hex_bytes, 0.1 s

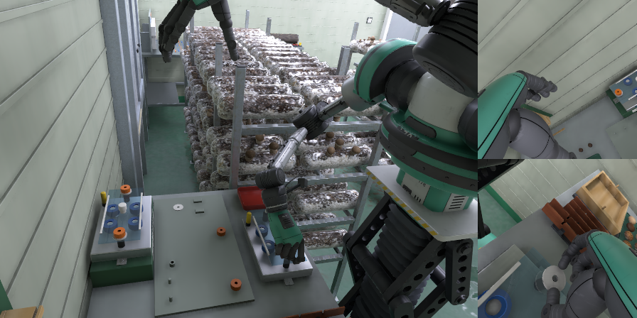R 173 650 636, 0 100 -1, 46 -1 -89, 17, tips 17 24 107, 17 67 108, 6 45 64, -10 41 58, -22 41 52. L -58 114 578, 0 100 0, 98 0 22, 96, tips 15 12 123, 21 -106 124, 4 -106 125, -13 -107 122, -28 -104 102. Base. Camera 720, 3 48 87, 100 -6 0

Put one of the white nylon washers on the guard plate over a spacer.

7FF80181A800800800FCD800800800800800800800800800800800800800800800800800800800800800000800800800800800800800800800800800800800800800800800800
